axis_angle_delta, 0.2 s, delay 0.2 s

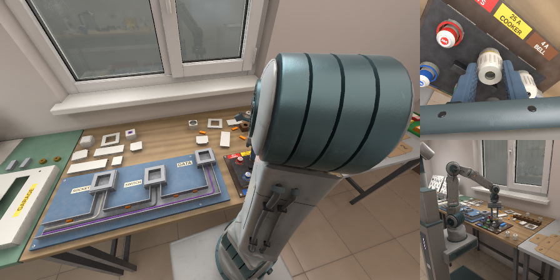R 330 -176 73, -6 -5 -100, 62 -79 0, 32. Base. Camera 1 125 550, 68 -22 -70, -31 -95 0

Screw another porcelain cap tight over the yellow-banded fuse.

position: -0.1 -0.1 -0.3; rotation: 0.00 0.01 -1.00 43.7; gripper: 2.2
base: 0.0 0.0 0.0
